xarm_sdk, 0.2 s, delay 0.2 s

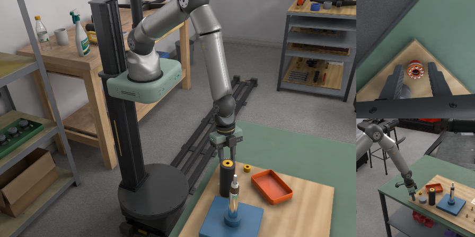R 512 -217 33, 12 -10 -99, 63 77 0, 36. Base. Camera 780 -1072 801, -40 74 -54, 89 45 -5
arm.set_servo_cartesian([512.4, -217.0, 33.0, 180.0, 9.0, 140.6])
arm.set_gripper_position(282)
base.move(0.0, 0.0, 0.0)

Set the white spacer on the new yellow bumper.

arm.set_servo_cartesian([512.1, -217.0, 42.1, 180.0, 9.0, 140.6])
arm.set_gripper_position(305)
